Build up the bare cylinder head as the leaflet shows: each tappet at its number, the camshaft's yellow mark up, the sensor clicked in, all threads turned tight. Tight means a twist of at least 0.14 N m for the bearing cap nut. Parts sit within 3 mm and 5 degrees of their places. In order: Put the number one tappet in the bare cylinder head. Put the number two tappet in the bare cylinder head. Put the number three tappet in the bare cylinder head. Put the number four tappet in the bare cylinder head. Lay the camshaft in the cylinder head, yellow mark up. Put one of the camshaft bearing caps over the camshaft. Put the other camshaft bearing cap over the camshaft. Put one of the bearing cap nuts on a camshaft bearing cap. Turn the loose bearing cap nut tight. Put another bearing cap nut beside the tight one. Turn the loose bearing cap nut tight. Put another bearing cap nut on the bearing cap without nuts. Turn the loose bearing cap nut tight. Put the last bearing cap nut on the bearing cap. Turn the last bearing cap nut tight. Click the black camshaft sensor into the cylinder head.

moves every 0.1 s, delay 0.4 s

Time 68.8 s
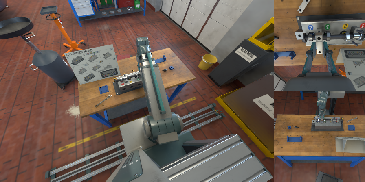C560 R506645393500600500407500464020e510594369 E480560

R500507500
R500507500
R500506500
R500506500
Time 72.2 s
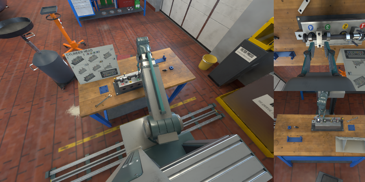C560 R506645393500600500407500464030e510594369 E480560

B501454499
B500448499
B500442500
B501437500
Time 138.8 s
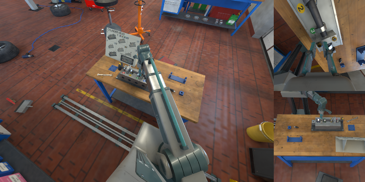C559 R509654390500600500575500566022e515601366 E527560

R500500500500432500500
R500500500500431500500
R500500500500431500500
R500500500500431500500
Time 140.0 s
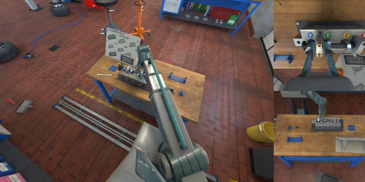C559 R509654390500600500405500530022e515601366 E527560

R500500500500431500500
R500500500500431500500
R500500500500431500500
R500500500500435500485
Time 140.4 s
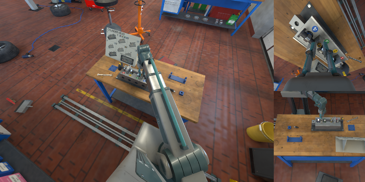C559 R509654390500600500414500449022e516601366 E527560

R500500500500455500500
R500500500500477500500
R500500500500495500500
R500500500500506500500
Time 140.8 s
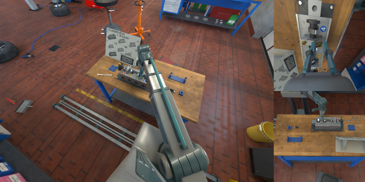C559 R509654390500600500480500402022e516601366 E527560

R500500500500526499500
R500500500500547499500
R500500500500562500500
R500500500500567500500
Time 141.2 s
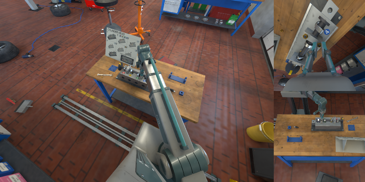C559 R509654390500600500519500402013e516601366 E527560

R500500500500568500500
R500500500500568500500
R500500500500568500500
R500500500500568500500
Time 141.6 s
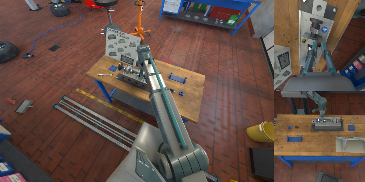C559 R509654390500600500474500403013e515601366 E527560

R500500500500568500500
R500500500500569500500
R500500500500569500500
R500500500500568500500
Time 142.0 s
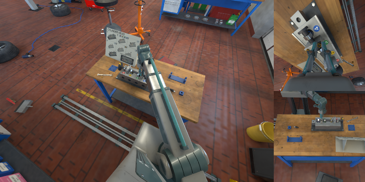C559 R509654390500600500411500454012e515601366 E527560

R500500500500568500500
R500500500500568500500
R500500500500569500500
R500500500500569500500
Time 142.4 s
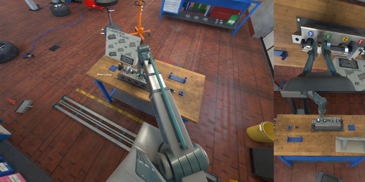C559 R509654390500600500406500535012e515601366 E527560

R500500500500568500500
R500500500500568500500
R500500500500568500500
R500500500500565500500
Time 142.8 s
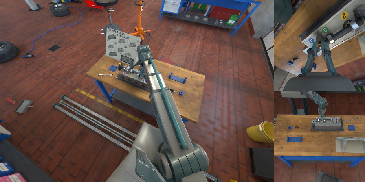C559 R509654390500600500462500592012e515601366 E527560

R500500500500545500500
R500500500500523500500
hold
hold
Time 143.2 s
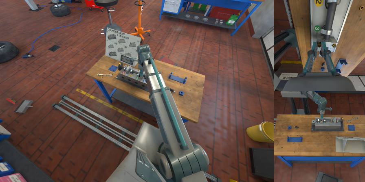C559 R509654390500600500543500590012e516601366 E527560

hold
R500500500500500500510
R500500500500500500509
hold
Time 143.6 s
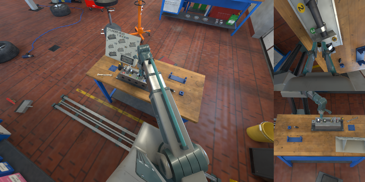C559 R509654390500600500574500567012e516601366 E527560

hold
R500500500500496500500
R500500500500477500500
R500500500500455500500
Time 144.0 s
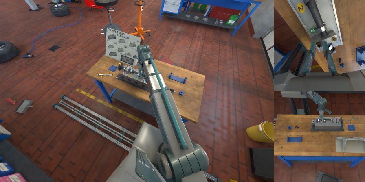C559 R509654390500600500575500567023e516601366 E527560

R500500500500439500500
R500500500500433500500
R500500500500431500500
R500500500500431500500
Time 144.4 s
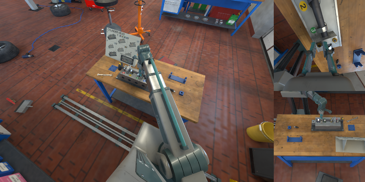C559 R509654390500600500564500577022e516601366 E527560

R500500500500431500500
R500500500500431500500
R500500500500431500500
R500500500500431500500
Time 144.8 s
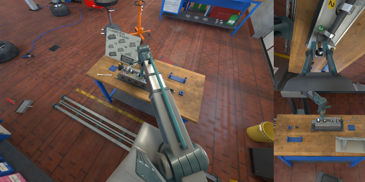C559 R509654390500600500489500599022e515601366 E527560

R500500500500431500500
R500500500500431500500
R500500500500431500500
R500500500500431500500
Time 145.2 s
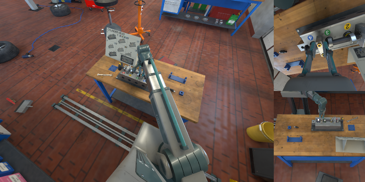C559 R509654390500600500419500558022e515601366 E527560

R500500500500431500500
R500500500500431500500
R500500500500431500500
R500500500500431500500
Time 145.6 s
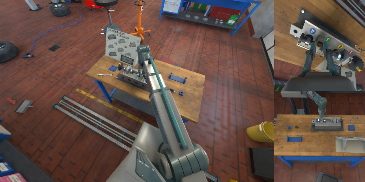C559 R509654390500600500402500478022e515601366 E527560

R500500500500432500500
R500500500500435500485
R500500500500454500500
hold
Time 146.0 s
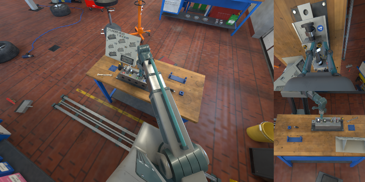C559 R509654390500600500451500413022e516601366 E527560

R500500500500495500500
R500500500500506500500
R500500500500526500500
R500500500500547500500
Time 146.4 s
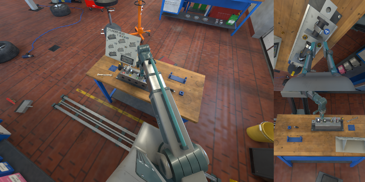C559 R509654390500600500517500402019e516601366 E527560

R500500500500562500500
R500500500500567500500
R500500500500568500500
R500500500500568500500
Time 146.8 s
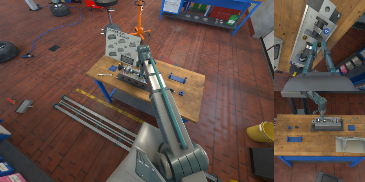C559 R509654390500600500503500400013e516601366 E527560

R500500500500568500500
R500500500500568500500
R500500500500569500500
R500500500500569500500
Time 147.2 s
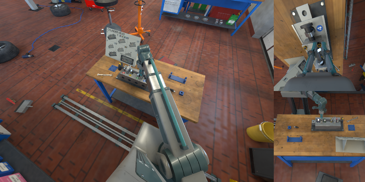C559 R509654390500600500430500429013e516601366 E527560

R500500500500569500500
R500500500500568500500
R500500500500568500500
R500500500500568500500
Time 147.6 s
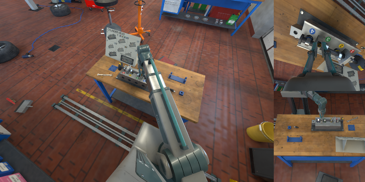C559 R509654390500600500400500504012e515601366 E527560

R500500500500568500500
R500500500500568500500
R500500500500568500500
R500500500500569500500
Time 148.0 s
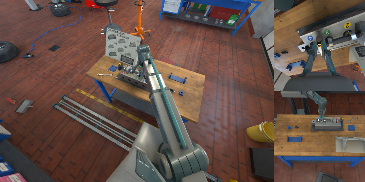C559 R509654390500600500435500576013e515601366 E527560

R500500500500569500500
R500500500500565500500
R500500500500545500500
R500500500500523500500
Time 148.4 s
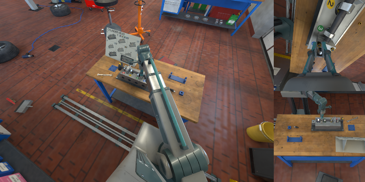C559 R509654390500600500512500599012e515601366 E527560

hold
hold
hold
R500500500500500500510
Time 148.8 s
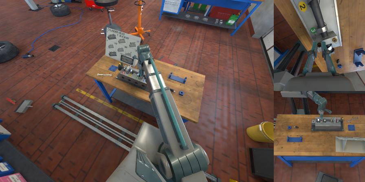C559 R509654390500600500573500569012e515601366 E527560

R500500500500500500509
hold
hold
R500500500500496500500
R500500500500477500500
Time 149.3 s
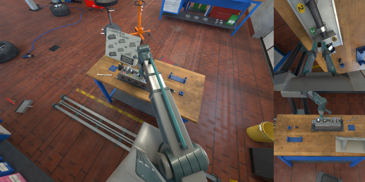C559 R509654390500600500575500567013e515601366 E527560

R500500500500455500500
R500500500500438500500
R500500500500433500500
R500500500500431500500
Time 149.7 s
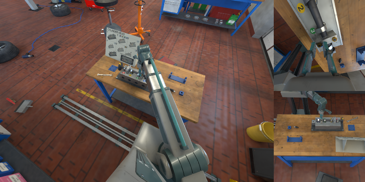C559 R509654390500600500574500567022e516601366 E527560

R500500500500431500500
R500500500500431500500
R500500500500431500500
R500500500500431500500
